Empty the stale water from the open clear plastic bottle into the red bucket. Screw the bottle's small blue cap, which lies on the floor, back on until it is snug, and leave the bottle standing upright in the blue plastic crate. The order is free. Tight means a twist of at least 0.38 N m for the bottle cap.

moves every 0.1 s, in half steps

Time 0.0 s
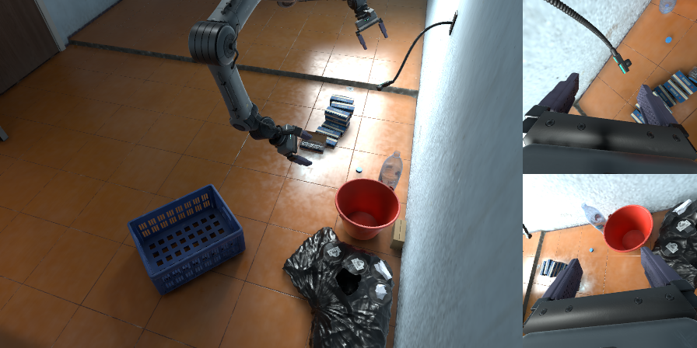C547 R533725487574565516493531405094e466607462 L628719659546578459412543483094e522666684

hold
hold
L502498499501502497500
L508496499505508496500
L512492497509512492500e507496516
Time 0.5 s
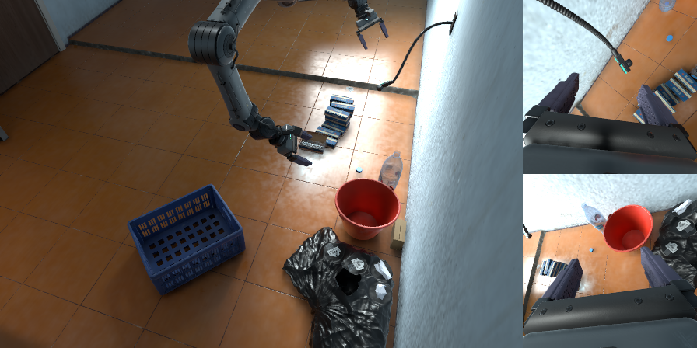C547 R533725487574565516493531405094e466607462 L630719659547578459412546488094e523666685

L517488495512516488500e505492522
L519486494515522485500e507490525
L522486490518528481500e510488528
L523484488521532478500e512486532
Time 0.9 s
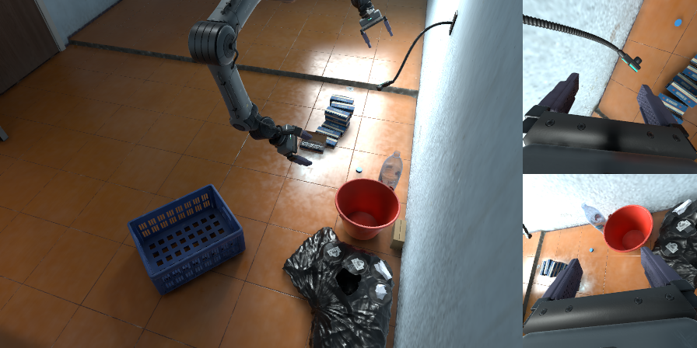C547 R533725487574565516493531405094e466607462 L634716657549577460419557510094e525664690

L523480483524534474500e512484538
L523478479527538473500e516482541
L522478475530544469500e519478544
L518480472532548468500e523474547
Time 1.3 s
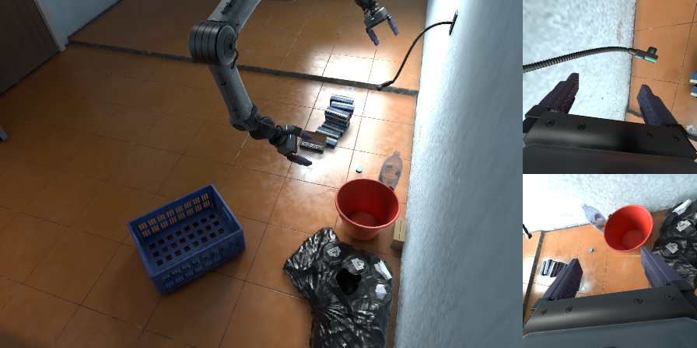C547 R533725487574565516493531405094e466607462 L639711652553574460441567546094e528660699

L514480468534550468500e524470549
L508482464535552465500e526466550
L501484462537556464500e526462550
L494486461539558463500e531458550
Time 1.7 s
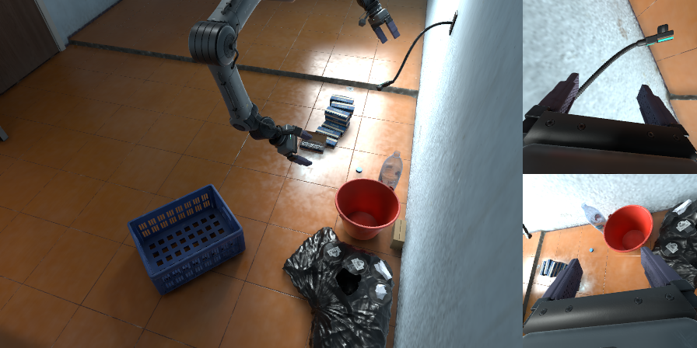C547 R533725487574565516493531405094e466607462 L640707644556571458485559579094e534653710

L486490463539560463500e532454549
L478494464539562463500e532450549
L470496465540562461500e535446546
L460500469540562461500e536444543
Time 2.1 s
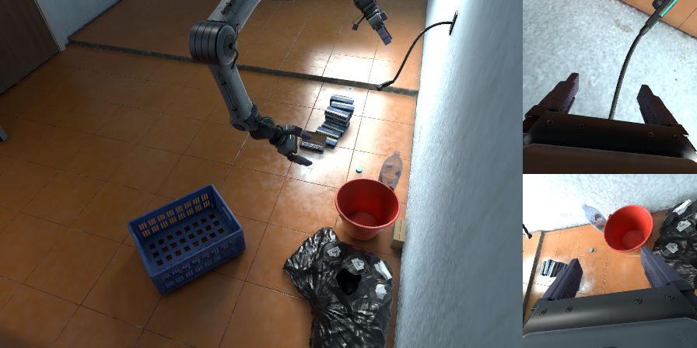C547 R534725487574565516493531405094e466607462 L635706636555569453539529587094e542642721

L453504477539560463500e537442540
L449504483539560463500e540438537
L446504491539562463500e540436532
L441506500537560464500e541436528
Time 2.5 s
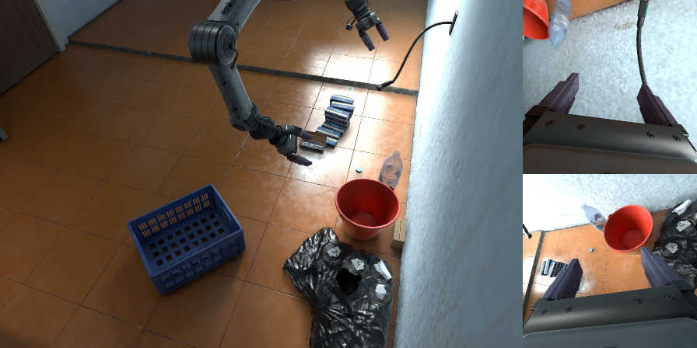C547 R533725487574565516493531405094e466607462 L623707633551568448578489562094e551628729

L438506508537558464500e541436524
L439504516535556465500e541434519
L442502523534554468500e541436513
L446502530535550470500e539438509
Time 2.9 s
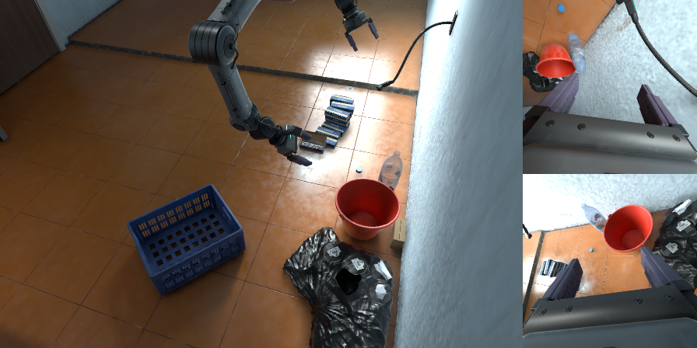C547 R533725487574565516493531405094e466607462 L610708638546570446588456519094e560614733

L447498534533548470500e537440505
L451496539531546471500e538442501
L455494542530544474500
L464490542528540475500
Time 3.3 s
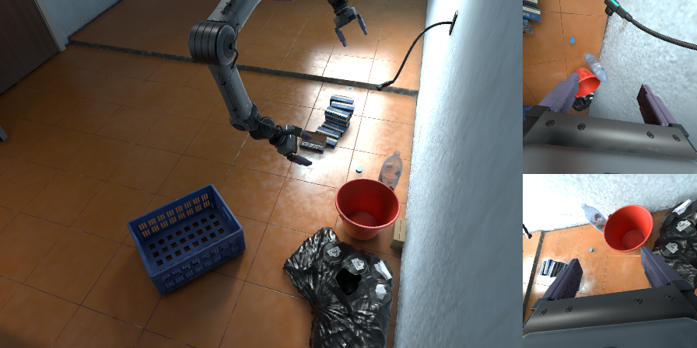C547 R533725487574565516493531405094e466607462 L599707646543573448576439477094e568600734

L466488543526536475500
L471488543525534478500
L476486541524530481500
L482486538522528481500e520462491
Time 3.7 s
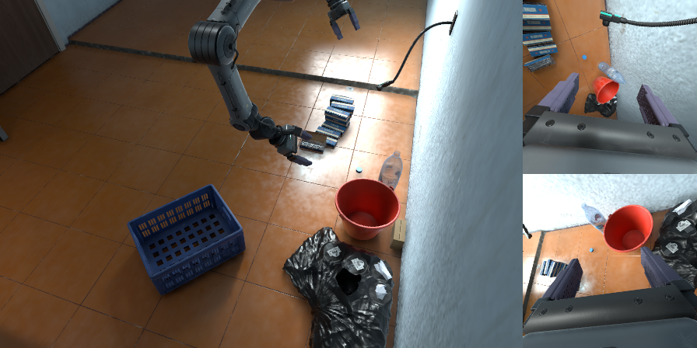C547 R533725487574565516493531405094e466607462 L593703656543576451556435449094e575590732

L485486535520524485500e516466491
L487488530517520488500e514472492
L492488526513516490500
L494490520511514491500
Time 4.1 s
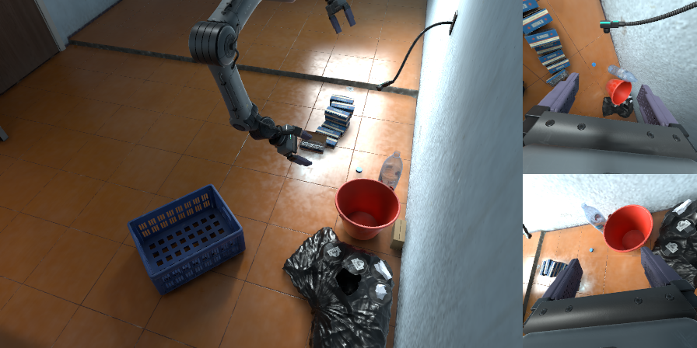C547 R533725487574565516493531405094e467607461 L591701662543578454541438434094e579583730

L496494515508510492500
L497496508505506496500
L498498505
hold
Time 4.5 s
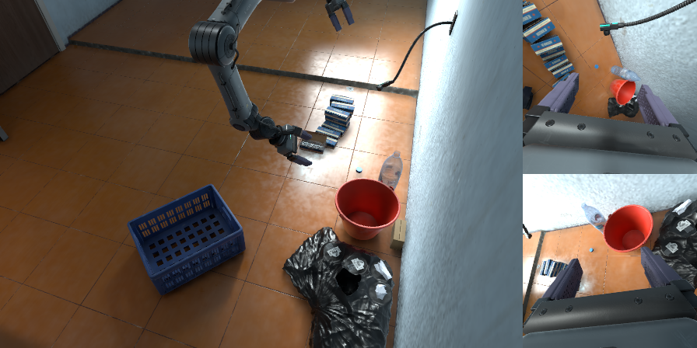C547 R533725487574565516493531405094e467607461 L590700664543578455537439430094e580581729

hold
hold
B500497495
B500487481
B499475463
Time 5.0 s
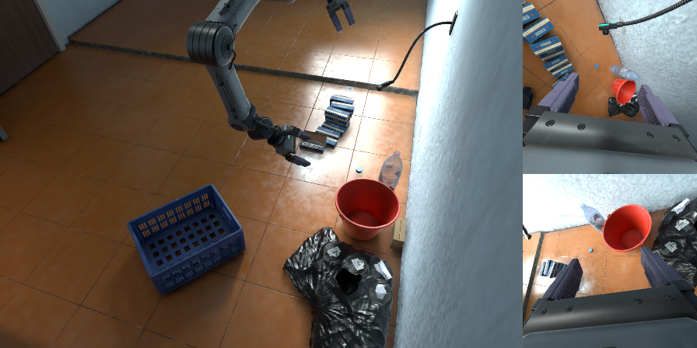C547 R531725486575565515491532406094e463607460 L592700662542578454535439429094e582582725

L496502486500500500500 B498465450
B497462445
B497464448
B498473460
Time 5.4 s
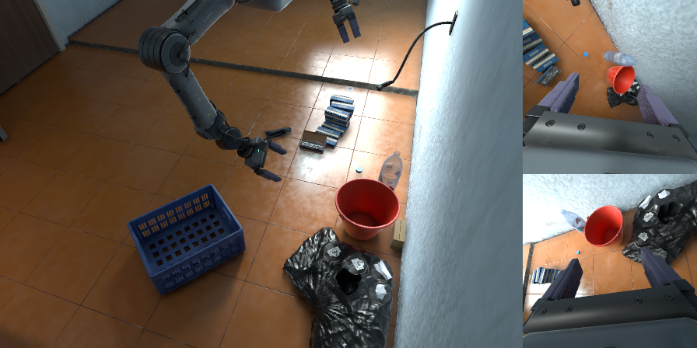C547 R505725467576565502476531408094e435607456 L593700631534578447524439425094e594582699

B499486478
B501494489
B505489481
B509478464
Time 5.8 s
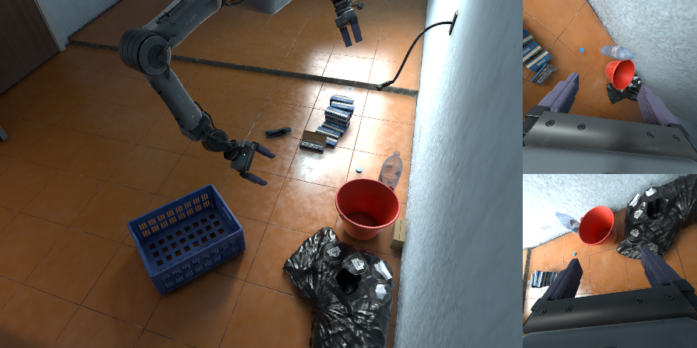C547 R496725465576565498470532410094e425607455 L594699623531578446518439423094e599582687

B512468449
B513463444
B512465448
B509473459
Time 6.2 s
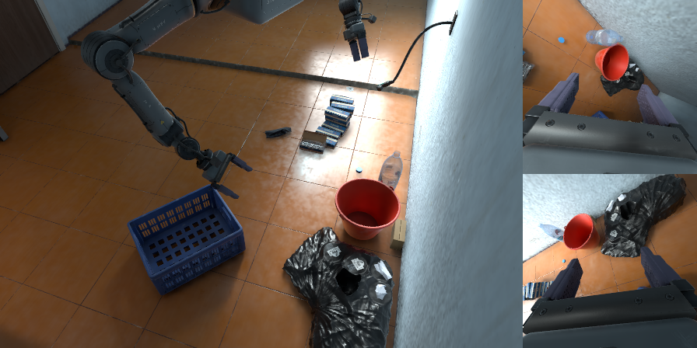C547 R473724449574565485456531416094e402607454 L595700590522578441506439421094e611582655

B505486477
hold
hold
hold
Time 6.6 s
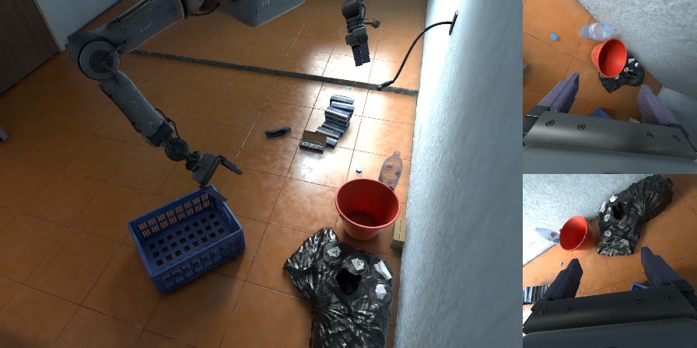C547 R468725448574565483453531418094e396607454 L595700584520578441503439421094e614582647

hold
hold
hold
hold
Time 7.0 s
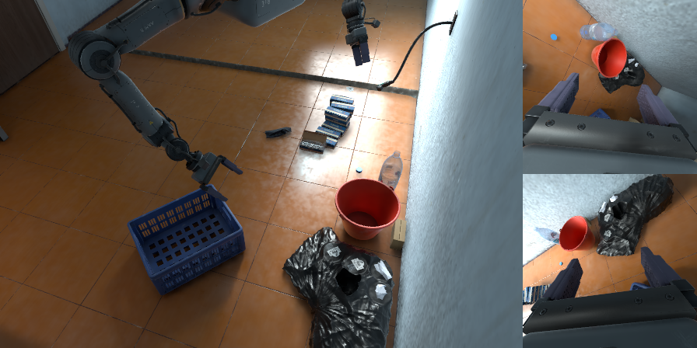C547 R467725448574565483453531417094e396607454 L595700584520578440503439421094e614581647

hold
R500502500 L500502500
R499510498e500512500 L499512498e500512500
R499524498e500524500 L500524500e502524499
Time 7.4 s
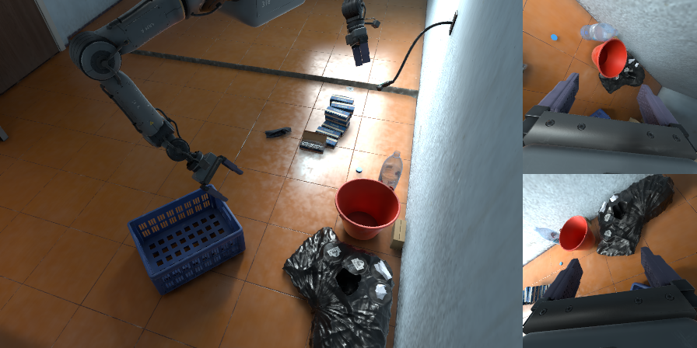C547 R468726448574565483453531417094e396608454 L595701584520578441503439421094e613583648

R501536502e500534500 L500534500e500534500
R501544502e499544503 L500542500e497542503
R498552501e496552506 L500552500e496552506
R499550498e498550505 L500552500e497550503
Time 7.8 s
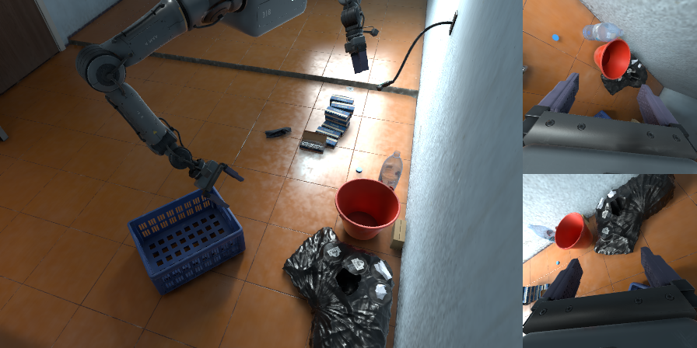C547 R468736448574565483453531417094e396617455 L595711584520578441503439421094e613592648

R500544500e500544500 L500544500e500544500
R500542500e500542500 L500542500e500542500
R500540500e501540497 L500540500e502540499
R500542500e502542499 L501542502e500542500
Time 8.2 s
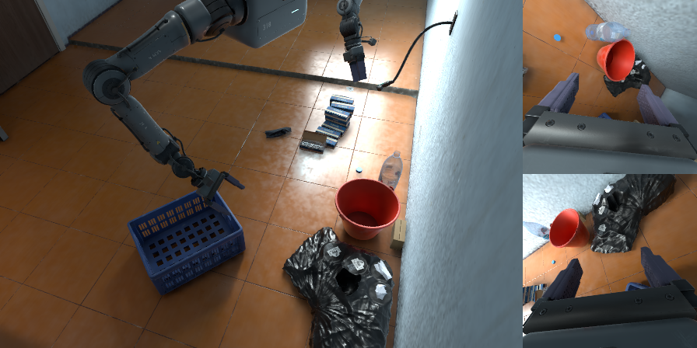C547 R468745448574565483453531417094e396627455 L595720584520578441503439421094e613602648

R500538500e502538499 L500536500e502536499
R500532500e500534500 L500532500e500532500
R500536500e498536501 L500536500e500536500
R501538502e499538498 L500538500e502538499
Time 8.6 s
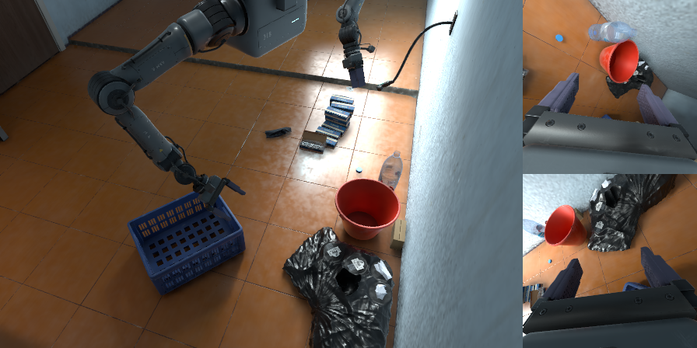C547 R468754448574565483453531417094e396635455 L595729584520578441503439421094e613610649

R500540500e501540497 L500540500e501540497
R500544500e500544500 L500544500e500544500
R500544500e500544500 L500544500e500544500
R498540501e501540497 L500540500e501540497
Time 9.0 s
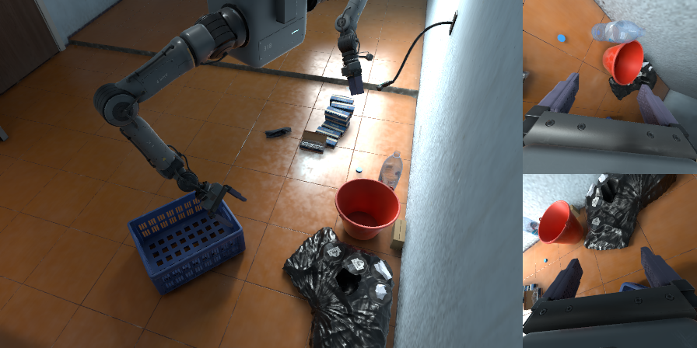C547 R468763448574565483453531417094e396645455 L595738584520578441503439421094e613620648

R500532500e505532491 L500532500e505532491
R500520500e503520492 L500520500e504520494
Le501508497
hold
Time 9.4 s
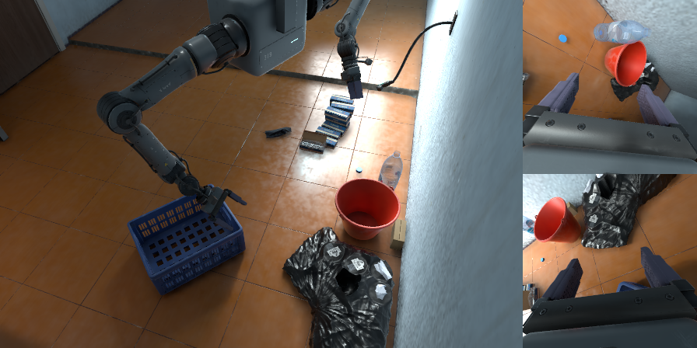C547 R468768448574565483453531418094e396649454 L595742584520578440503439421094e614624647

hold
hold
L500502500
L501502497499502498500
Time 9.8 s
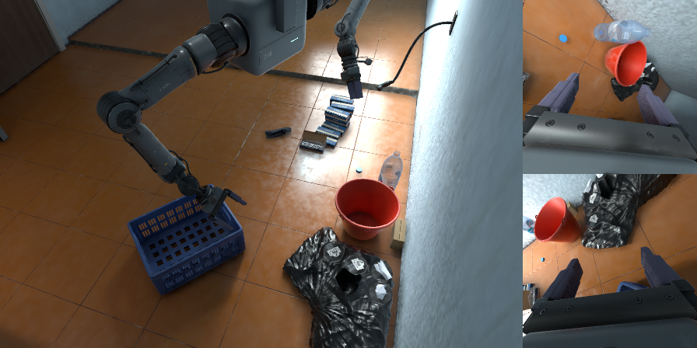C547 R468768448574565483453531418094e396649454 L595743584520578441503439421094e614624647

L511506491498506490500
L521512484496512482500
L528518479496518476500
L530520478497520473500
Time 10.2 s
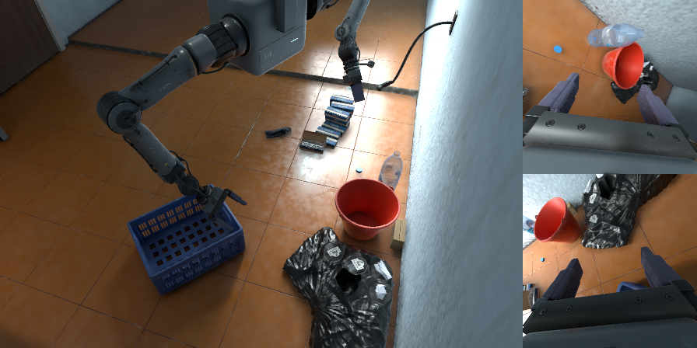C547 R468768448574565483453531417094e396650454 L599745581524574437488438423094e611629650

L532518477496520471500
L531518476496520471500
L531518476496520471500
L531518476494520472500
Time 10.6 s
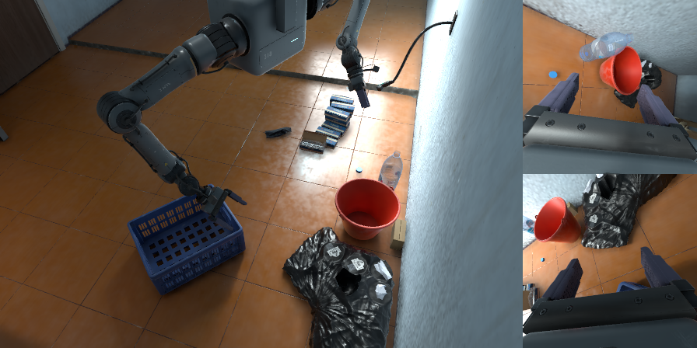C547 R468768448574565483453531417094e396650454 L606749576529566431463441428094e607638655

L531518476495520474500
L530518478497520473500
L530518478496520471500
L531518476494520472500
